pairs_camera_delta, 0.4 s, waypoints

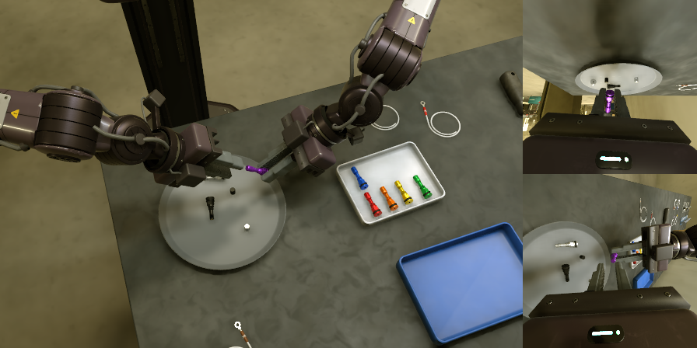R -53 -11 821, 67 17 73, 70 -48 -53, 20. L 11 -6 868, -70 53 48, 26 82 -52, 15. Base. Camera 824, 1 -48 -88

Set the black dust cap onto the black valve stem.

R: position x=+0 y=+7 z=+18 rotation rx=-25.7 ry=-21.8 rz=-23.7 | L: position x=+75 y=-3 z=+3 rotation rx=-13.4 ry=+36.5 rz=+14.0 grip=-15 | base forward=+0 left=+0 turn_left=+0.0
